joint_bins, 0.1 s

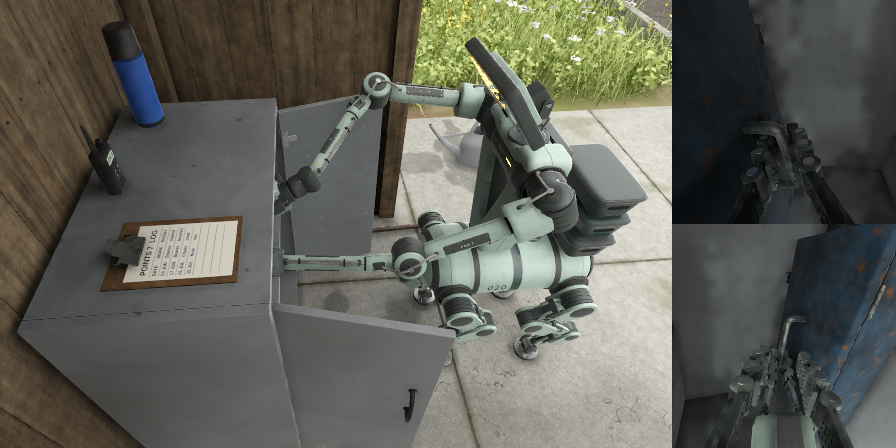R joints 98 11 -118 69 32 -38 8, 851 19 707, 89 17 -43, -43 0 -90, 32. L joints 62 2 -20 28 61 -18 -129, 957 100 653, 91 -33 -26, 27 0 96, 10. Torso joints 135. Camera 627 867 1586, -5 -68 -73, -100 8 -1

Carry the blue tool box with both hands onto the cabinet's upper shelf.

128 128 128 128 128 128 128 71 128 128 128 128 128 128 128 52 128
